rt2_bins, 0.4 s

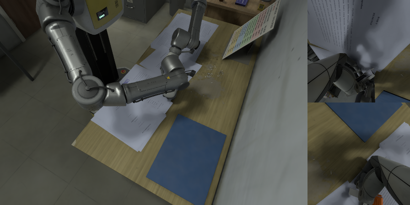R 570 -65 10, -16 65 -75, 18 -72 -67, 0, tips 22 47 87, 19 48 133, 7 46 80, -11 43 71. L 536 -55 41, 55 -81 -20, 58 20 79, 19, tips 15 -31 134, 25 -66 135, 7 -67 135, -11 -47 60. Base. Camera 780 -577 761, -29 44 -85, 83 55 0

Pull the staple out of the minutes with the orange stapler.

0 128 128 128 128 128 128 255 128 128 128 127 132 129 127 129 129 128 128 128 131 131 126 128 128 128 245 128 129 128 128 128 128 128 128 128 128 128 128 128 128 128
